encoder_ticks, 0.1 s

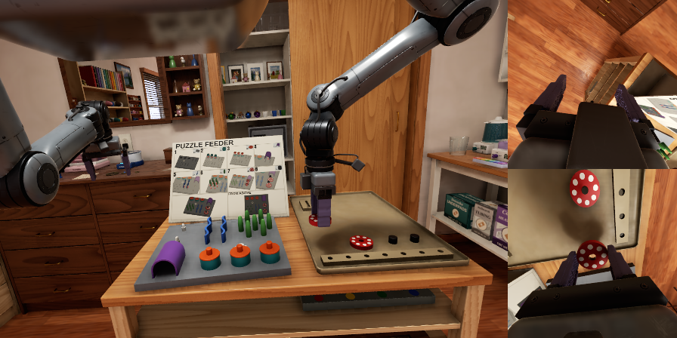R joints 64 65 -111 122 -55 -32 54, 264 -299 88, 0 1 -100, -100 9 0, 55. L joints 12 5 4 101 5 -97 8, 542 325 193, 28 8 -96, 30 -95 1, 94. Torso joints 638. Base. Camera -300 -103 361, 97 -6 -23, -8 -99 -8
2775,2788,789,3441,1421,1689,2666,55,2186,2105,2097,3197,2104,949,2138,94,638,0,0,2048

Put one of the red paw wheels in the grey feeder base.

2807,2685,796,3437,1349,1695,2789,45,2186,2106,2097,3197,2104,949,2138,94,638,0,0,2048
